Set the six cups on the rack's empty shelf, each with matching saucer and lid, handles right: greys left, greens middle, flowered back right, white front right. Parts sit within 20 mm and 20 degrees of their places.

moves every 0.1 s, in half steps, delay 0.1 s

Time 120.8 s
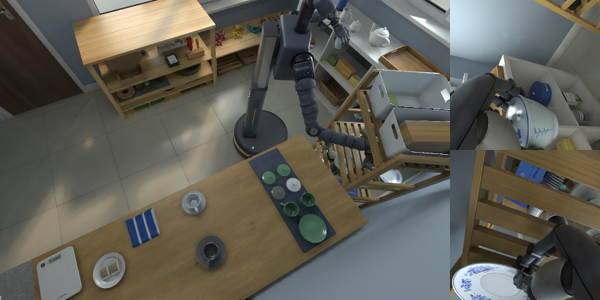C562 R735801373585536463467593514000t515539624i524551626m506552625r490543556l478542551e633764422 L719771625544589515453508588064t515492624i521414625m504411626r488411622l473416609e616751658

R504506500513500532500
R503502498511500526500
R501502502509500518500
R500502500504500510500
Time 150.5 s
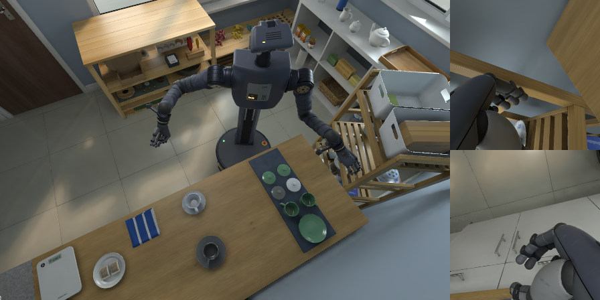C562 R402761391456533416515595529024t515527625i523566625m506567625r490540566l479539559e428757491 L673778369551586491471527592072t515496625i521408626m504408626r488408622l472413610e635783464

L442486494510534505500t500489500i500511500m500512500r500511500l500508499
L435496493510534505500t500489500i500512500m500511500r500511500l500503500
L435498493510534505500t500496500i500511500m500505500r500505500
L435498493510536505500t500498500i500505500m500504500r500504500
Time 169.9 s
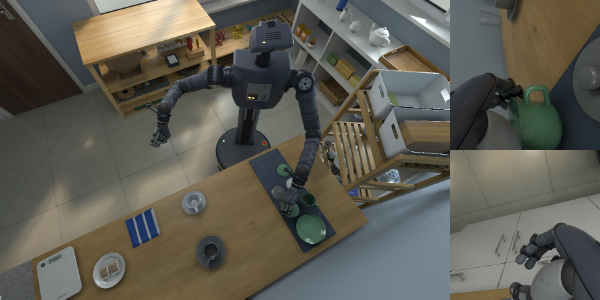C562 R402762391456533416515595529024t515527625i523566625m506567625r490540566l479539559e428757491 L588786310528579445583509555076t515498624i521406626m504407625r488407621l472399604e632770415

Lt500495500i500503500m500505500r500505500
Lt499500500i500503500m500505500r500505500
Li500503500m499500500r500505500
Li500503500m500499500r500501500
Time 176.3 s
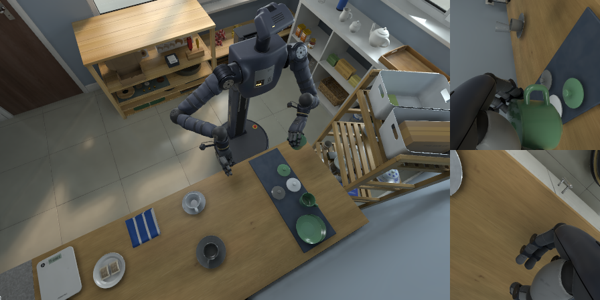C562 R508762350543533416485595529024t515527625i523566625m506567625r490540566l479539559e435747428 L600754396535578448576509564065t515493625i521415626m504412626r488414622l473411609e640770479

B506500519
R500500500 L502500499 B511500534
R506502499 L506500499 B515501549
B518501561
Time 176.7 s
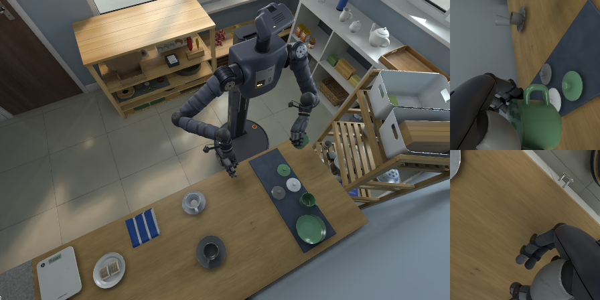C562 R515762347547532418484595528024t515527625i523566625m506567625r490540566l479539559e439747421 L605754397537578450573508568065t515493625i521415626m504412626r488414622l473411609e642770482

L506500501 B521502568
R503498501 L502498503 B523502574
B524502576
Lt498479498m501506499 B524502575
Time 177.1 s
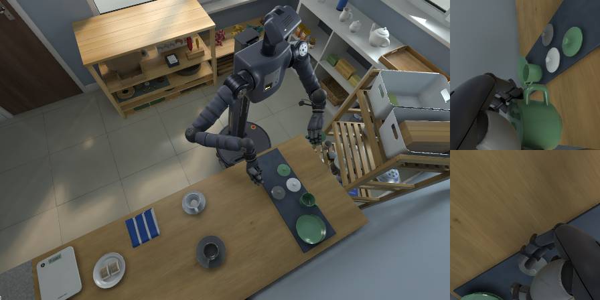C562 R557762337564533430478595524024t515527625i523566625m506567625r490540566l479539559e470747389 L634754405547578460556508582065t515493625i521415626m504412626r488414622l473411609e651770498

B523502572
B521502565
B518502555
R496498500 B514501542
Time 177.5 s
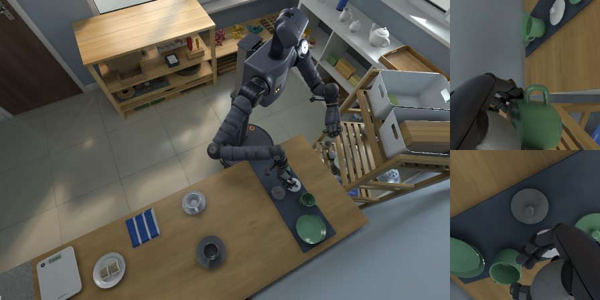C562 R593762335575533443474594520024t515527625i523566625m506567625r490540566l479539559e492747373 L656755416554579469540508591065t515493624i521415626m504412625r488414622l473411609e655770509

L496498500 B509501527
R494500501 B504501511
R491498501 L493496497
L494496499
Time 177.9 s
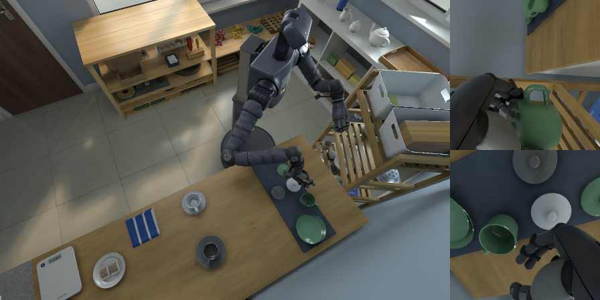C562 R610763337580533450472594517024t515527625i523566625m506567625r490540566l479539559e507747366 L665755424556579474532508594065t515493624i521415626m504412625r488414622l473411609e656770516

hold
hold
hold
R501500502
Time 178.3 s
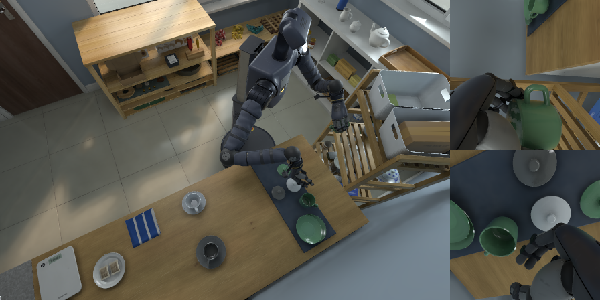C562 R609762337580533450472595517024t515527625i523566625m506567625r490540566l479539559e506747366 L665754423556578474532508594065t515493624i521415626m504412625r488414622l473411609e656770515

hold
hold
R500500500
B500500500
R496492486499494503500
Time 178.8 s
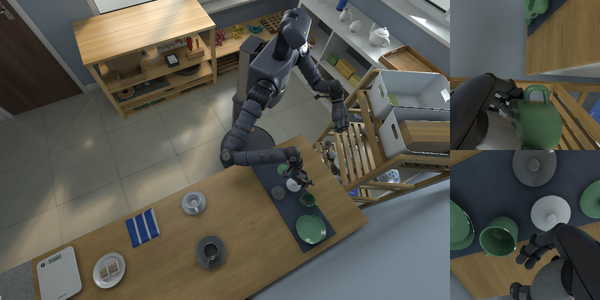C562 R609762337580533450472595517024t515527625i523566625m506567625r490540566l479539559e506747366 L665754423556578474532508594065t515493624i521415626m504412625r488414622l473411609e656770515

R492480468501486506500
R485470446503478512500
R481464427502472515500
R477466418502468515500
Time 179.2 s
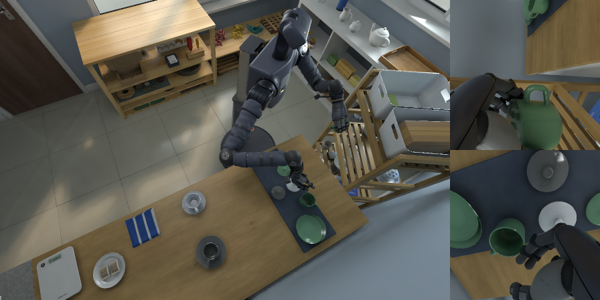C562 R607759330583537458466593515024t515527625i523566625m506567625r490540566l479539559e505741363 L665754423556578474532508594065t515493624i521415626m504412625r488414622l473411609e656770515

R476478416503468517500e512448474
R472494416502468518500e519460477
R469510416502466518500e528480480
R467528417502468518500
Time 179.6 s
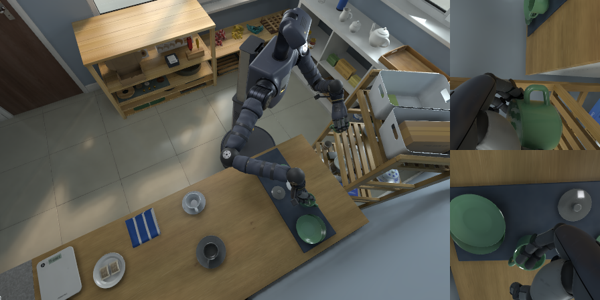C562 R601755310585550483450586505024t515527625i523566625m506567625r490540566l479539559e509729357 L665754423556578474532508594065t515493624i521415626m504412625r488414622l473411609e656770515

R466544418502470515500
R465554421502470515500
R467560428501472516500
R472562435500476514500
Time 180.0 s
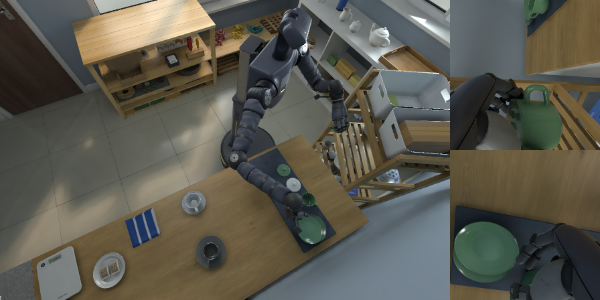C562 R594763295581559502441581496024t515527625i523566625m506567625r490540566l479539559e518731354 L665754423556578474532508594065t515493624i521415626m504412625r488414622l473411609e656770515

R472562440500480512500 Lt500479498m499506500
R478552453499484510500
R483538466498488508500
R490522480499494506500
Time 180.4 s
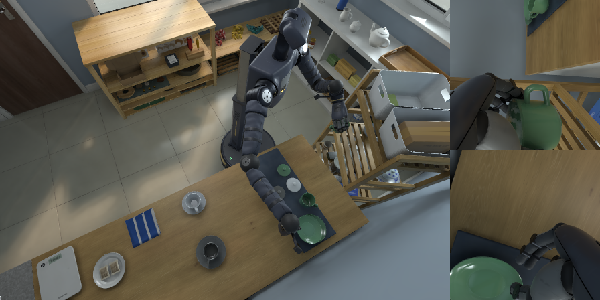C562 R587777282574565517436576486024t515527625i523566625m506567625r490540566l479539559e534731350 L665755423556578474532508594065t515493624i521415626m504412626r488414622l473411609e656770515

R497508495499498503500
hold
hold
R504508500
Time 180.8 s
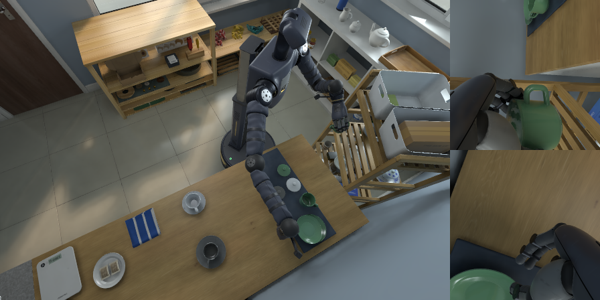C562 R586779280572567518435575484024t515527625i523566625m506567625r490540566l479539559e536731350 L665755423556578474532508594065t515493624i521415626m504412626r488414622l473411609e656770515

R513518502
R519528505
R522534505498500501500
R524528504
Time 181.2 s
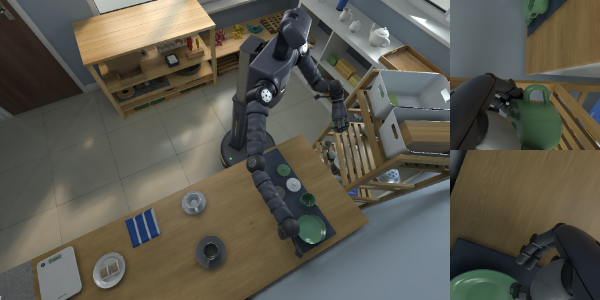C562 R589783280572567518435574484024t515527625i523566625m506567625r490540566l479539559e538732350 L665755423556578474532508594065t515493624i521415626m504412626r488414622l473411609e656770515

R524520504
R524510504
R523504507
R518502506
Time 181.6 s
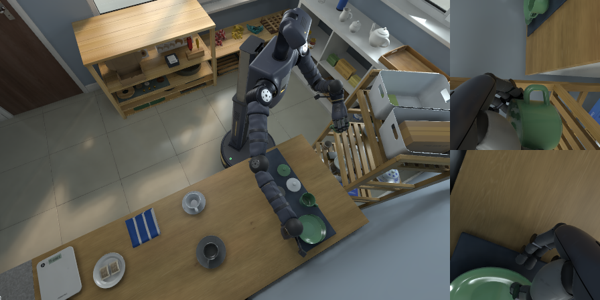C562 R594788281572567518435574484024t515527625i523566625m506567625r490540566l479539559e542734351 L665754423556578474532508594065t515493624i521415626m504412626r488414622l473411609e656770515

R512502504
hold
hold
hold
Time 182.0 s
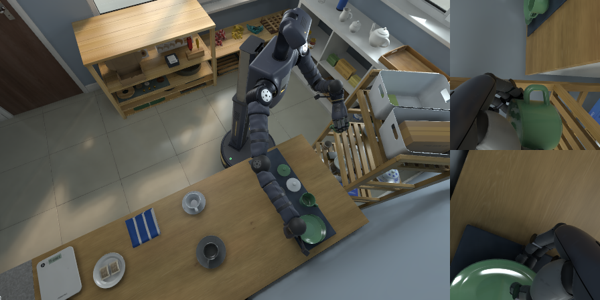C562 R597788282572567517435574484024t515527625i523566625m506567625r490540566l479539559e544735351 L665754423556578474532508594065t515493624i521415626m504412626r488414622l473411609e656770515

Rt500507499i500495500m500496500
hold
R500500500i500495500m500496501
Rt500504500i500495500m500496500
Rt500503500i500495500m500495500
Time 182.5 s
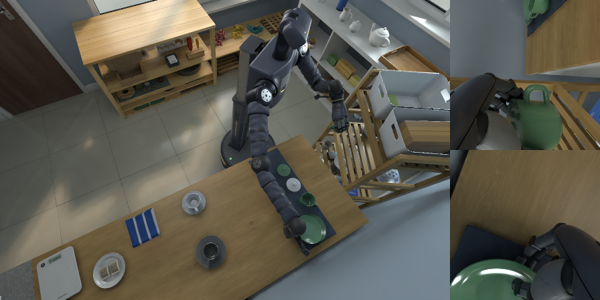C562 R597788282572567517435574484014t515533624i523561625m506563625r490540566l479539559e544735351 L665754423556578474532508594065t515493624i521415626m504412626r488414622l473411609e656770515

Rt500503500i500495500m500495500 Lt498479498m501506499
Rt500504500i500495500m500495500
Rm500495500
Rt500504500i500500499m500495500
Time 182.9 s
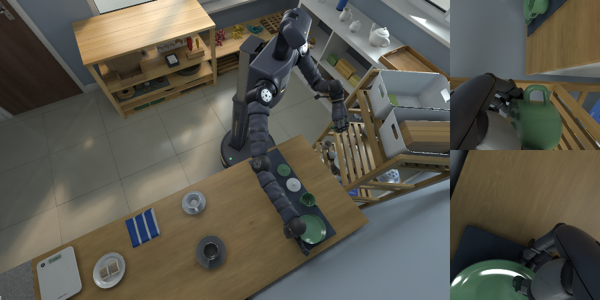C562 R597789282572567517435574484003t515538624i524555626m506556625r490540566l479539559e544735351 L665755423556578474532508594065t515493624i521415626m504412625r488414622l473411609e656770515

Rt500504500m500495500
Rt501507497i499495498m500497498r500500499l500500499
Rt502515493i498490497m499493495r500500497l501500498
Rt503522490i498487496m499490493l501500497
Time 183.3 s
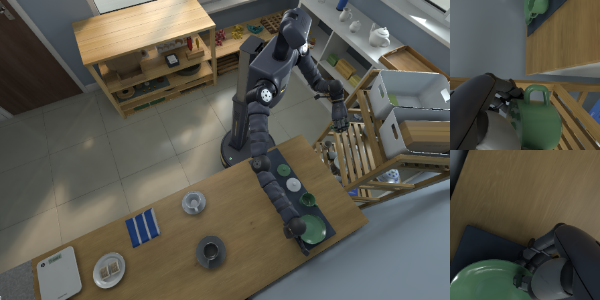C562 R597789282572567517435574484001t515539625i523555625m507554626r490540566l479539559e544735351 L665754423556578474532508594065t515493624i521415626m504412625r488414622l473411609e656770515

Rt502521491i498489496r500500497
Rm499491495r500500497l501500497
Rr500500497
Rr500500497l500501498
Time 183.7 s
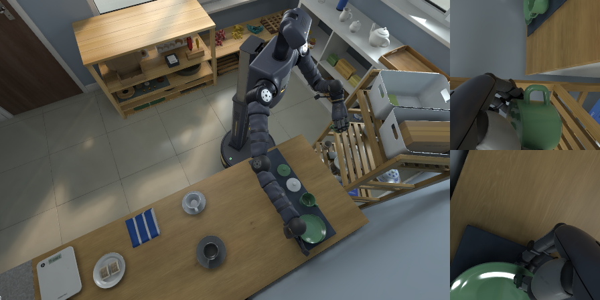C562 R597789282572567517435574484000t515540624i524552625m507554625r490540562l479539556e544735351 L665755423556578474532508594065t515493624i521415626m504412625r488414622l473411609e656770515

Rr500500497l500500498
hold
Rr500501498l500501498
hold
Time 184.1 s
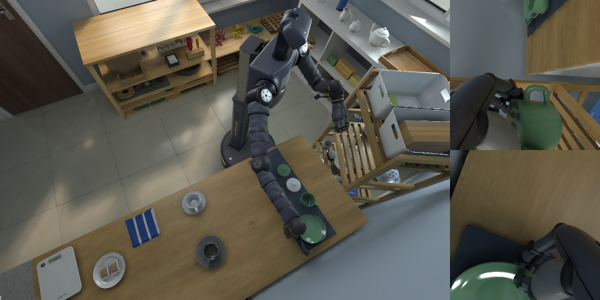C562 R597789282572567517435574484000t515540624i524553625m507554625r491540558l479540553e544735351 L665755423556578474532508594065t515493624i521415626m504412625r488414622l473411609e656770515

R498498501 Lt500479498
Rt503520491r499501499l500501499
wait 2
R499488503501500494500r500501499
R499476503504500488500
R498458501506500480500
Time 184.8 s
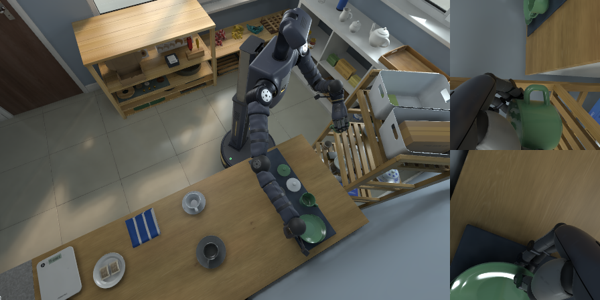C562 R597788282573566518436575484000t515540623i524553625m507554625r490541557l478541551e543735351 L665755423556578474532508594065t515493624i521415626m504412625r488414622l473411609e656770515

R496442500506500472500
R490436499507504470500
R481438500505508471500e457502503
R460454499503518479500
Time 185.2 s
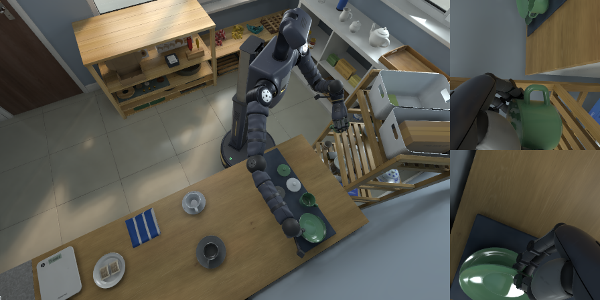C562 R597776282584551519451586489000t515539624i524552625m506553624r490542556l478541551e537733351 L665755423556578474532508594065t515493624i521415626m504412625r488414622l473411609e656770515

R438470498500528488500
R427478500499534494500
R426482501500536496500e407498529
R426482501500538496500t503522491m499492497r500501499e423506531
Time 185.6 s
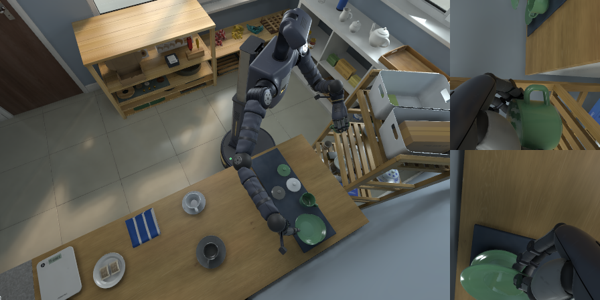C562 R585768281591541502459591498000t515539624i524552625m506553624r490542556l478541551e518734354 L665755423556578474532508594065t515493624i521415626m504412625r488414622l473411609e656770515

R426484501499538498500e429508537
R426486506499536498500e437514539
R427490512498536497500e443524545
R429494523498536497500
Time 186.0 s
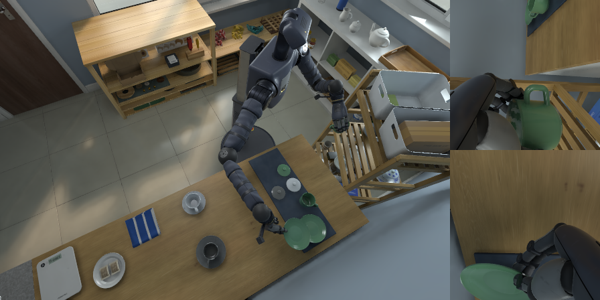C562 R569765281589540476461592508000t515539624i524552625m506554625r490543556l478541551e503735362 L665755423556578474532508594065t515493624i521415626m504412625r488414622l473411609e656770515

R430496532499538498500
R429498534499538498500
R431500536498538497500
R431500536498538497500
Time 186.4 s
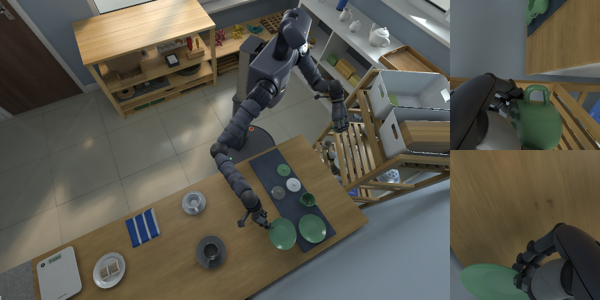C562 R551764286577538448467593519000t515539624i524552625m506554625r490543556l478541551e491747378 L665755423556578474532508594065t515493624i521415626m504412625r488414622l473411609e656770516

R433500537498536497500
R436498537498536497500
R439498542499538498500
R447496552499538498500
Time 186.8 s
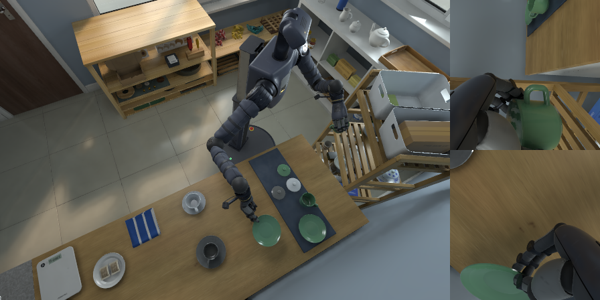C562 R537763293562536430474593525000t515539624i524552625m506554625r490543556l478541551e487753388 L665755423556578474532508594065t515493624i521415626m504412625r488414622l473411609e656770516

R456494558498536497500
R458494561498536497500
R458494561498536497500
R459494563498538497500
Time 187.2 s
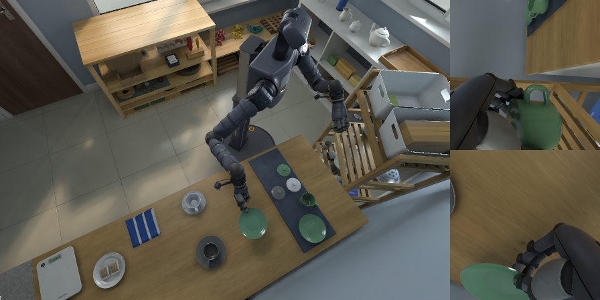C562 R525763305540534415484594530000t515539624i524552625m506554625r490543556l478541551e484760401 L665755423556578474532508594065t515493624i521415626m504412625r488414622l473411609e656770516

R461494559499536498500 Lt500479498m499506500
R468494548499528498500e506520536
R478496533499520498500
R490498518499512498500
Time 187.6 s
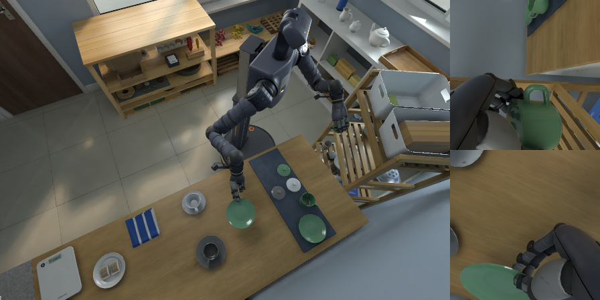C562 R515761318516533407495594532000t515539624i524552625m506554625r490543556l478541551e485765413 L665755423556578474532508594065t515493624i521415626m503412626r488414622l473411609e656770515

hold
Rt504522491i497489496
hold
hold
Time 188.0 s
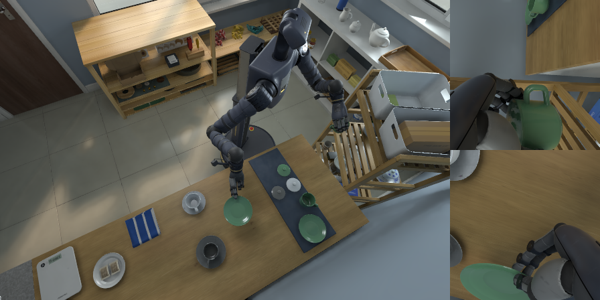C562 R514761319512533406496595532000t515539624i524552625m506554625r490543556l478541551e485765414 L665754423556578474532508594065t515493624i521415626m503412626r488414622l473411609e656770515

hold
B497500504
B490500516
R497498502 B480499534
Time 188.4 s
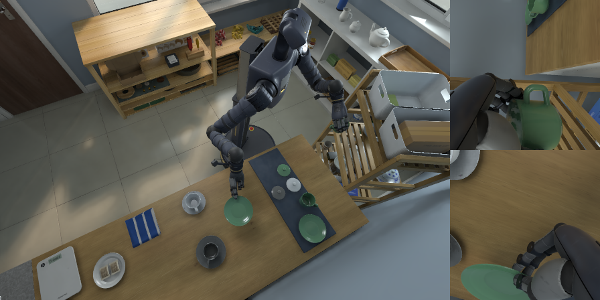C562 R515761319513533406496594533000t515539624i523552625m506553625r490543556l478541551e485765413 L665755424556579474531508595065t515493624i521415626m503412626r488414622l473411609e654770518

R498496504 L497496507 B470499550
B463498559
B460498564
R500500500 L497498502 B461498563
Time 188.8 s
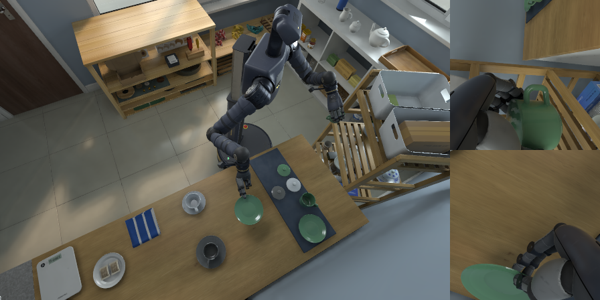C562 R530761321528533410491595531000t515539624i523552625m506553625r490543556l478541551e485765409 L661755449560578484516508598065t515493624i521415626m503412626r488414622l473411609e633770542

B465498557
R502500499 B471498548
R500500500 B479499533
B490500514
